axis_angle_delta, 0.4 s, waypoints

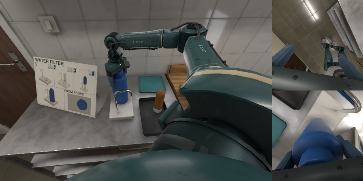R 476 -352 186, 0 0 -100, -10 99 0, 92. L 402 377 521, 0 0 -100, 0 -100 0, 110. Base. Head -48 43. Camera 84 -61 556, 49 -54 -68, -74 -67 0

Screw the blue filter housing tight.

right position: 0.1 0.0 0.0; rotation: -0.01 -0.01 -1.00 54.3; gripper: 8.2
left position: 0.0 -0.1 0.0
base: 0.0 0.0 0.0
head: 0.1 0.0
